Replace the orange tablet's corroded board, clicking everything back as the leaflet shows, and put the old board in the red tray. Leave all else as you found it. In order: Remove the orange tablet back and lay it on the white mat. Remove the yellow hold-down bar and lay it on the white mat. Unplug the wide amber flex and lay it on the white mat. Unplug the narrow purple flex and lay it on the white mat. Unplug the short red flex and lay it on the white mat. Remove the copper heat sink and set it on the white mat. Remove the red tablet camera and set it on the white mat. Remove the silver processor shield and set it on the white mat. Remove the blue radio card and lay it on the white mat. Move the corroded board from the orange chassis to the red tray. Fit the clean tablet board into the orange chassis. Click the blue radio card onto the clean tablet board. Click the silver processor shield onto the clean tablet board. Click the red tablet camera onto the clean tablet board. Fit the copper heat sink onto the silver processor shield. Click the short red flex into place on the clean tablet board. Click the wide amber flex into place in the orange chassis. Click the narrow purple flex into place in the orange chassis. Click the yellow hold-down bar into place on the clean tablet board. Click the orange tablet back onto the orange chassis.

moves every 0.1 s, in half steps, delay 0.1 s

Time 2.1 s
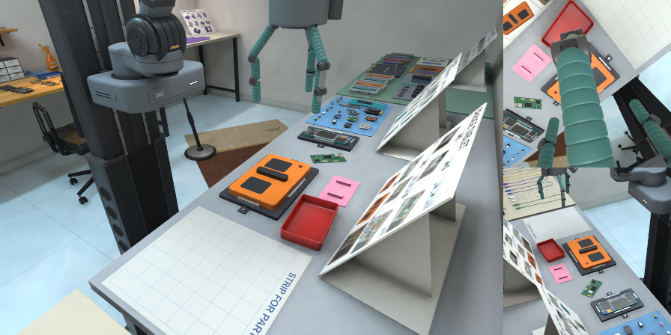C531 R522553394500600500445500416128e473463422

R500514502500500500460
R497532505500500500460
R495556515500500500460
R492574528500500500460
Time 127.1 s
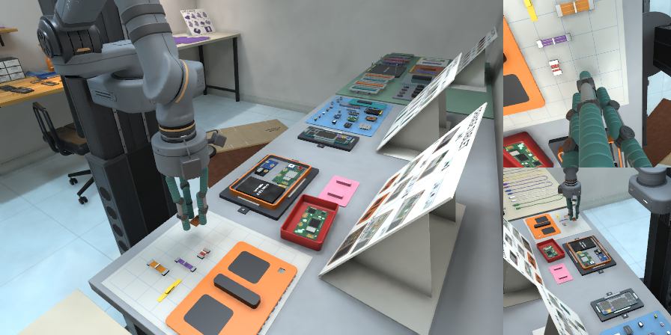C531 R471611377501600500400501506026e445487398

R586484581e553496551
R588488580e553502549
R587494582e553508549
R589498582
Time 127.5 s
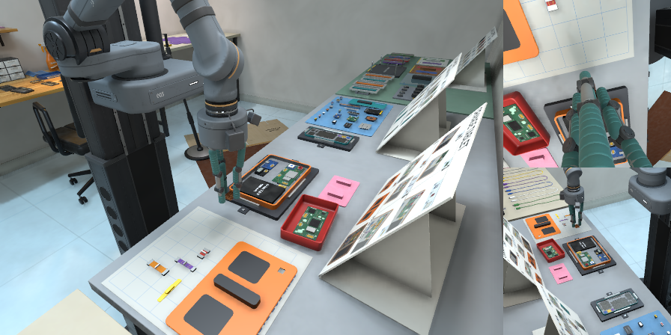C531 R489607394500600500400500506026e457486409

R589502582
R589506582
R589510582
R586514580
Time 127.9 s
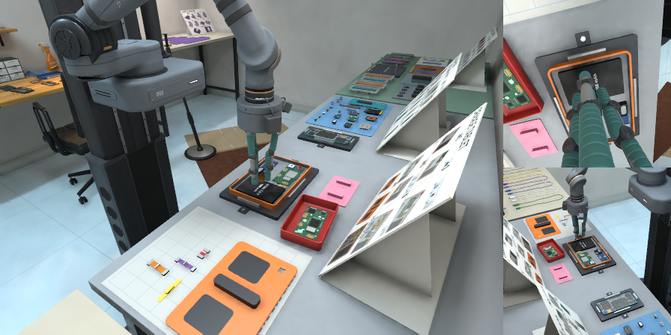C531 R508607412499600500400499506026e470488419

R579520574500498498500
R568526562
R546528541
R523526521
